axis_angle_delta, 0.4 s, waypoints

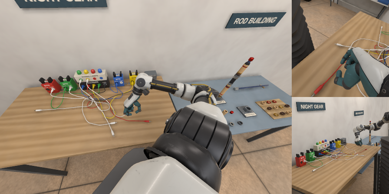R 305 -282 74, -36 13 -93, 52 85 -8, 11, tips 17 28 106, 17 66 108, 7 43 74, -10 40 66, -21 38 59. Base. Head -51 49. Camera 48 -67 627, 40 -51 -76, -78 -62 1

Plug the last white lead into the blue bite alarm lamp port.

position: -1.6 2.5 0.2; rotation: 0.57 -0.11 0.82 8.2; gripper: 1.1; thumb: 0.0 0.0 0.0; index: 0.0 0.1 0.0; middle: 0.0 0.1 -0.1; ring: 0.0 0.0 0.0; little: 0.0 0.0 0.0
base: 0.0 0.0 0.0
